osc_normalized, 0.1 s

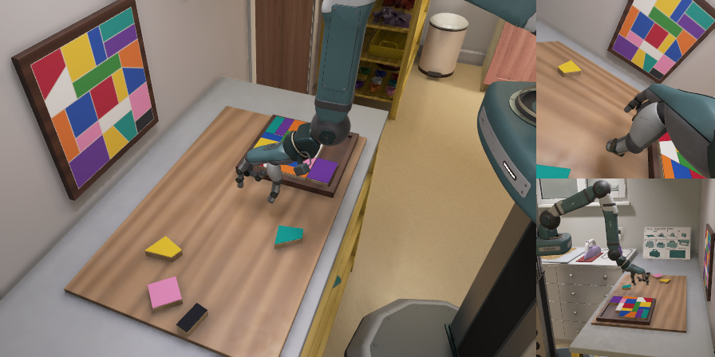R 552 -94 75, 19 12 -97, 89 -43 12, 42, tips 15 8 125, 15 86 126, 6 44 74. Base. Camera 492 621 746, 3 -75 -66, -100 -5 0

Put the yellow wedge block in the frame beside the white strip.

[0.140, 0.100, -0.011, 0.070, -0.020, -0.020, 0.12, 0.000, 0.000, 0.000, 0.000, 0.000, 0.000, 0.000, 0.000, 0.000, 0.000, 0.000, 0.000]
